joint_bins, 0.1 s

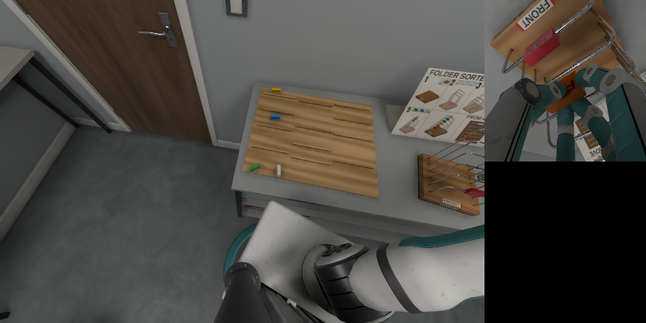R joints 40 33 86 13 51 -55, 584 -379 176, 25 2 -97, 96 15 25, 10, tips 0 -13 147, 28 -8 150, 7 11 149, -7 11 149, -28 -8 151. Torso joints 641. Base. Camera -5 215 765, 37 21 -90, 49 -87 0

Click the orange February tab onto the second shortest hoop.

128 129 129 128 126 128 0 128 128 128 128 128 128 128 128 128 128 128 128 128 128 128 128 128 128 128
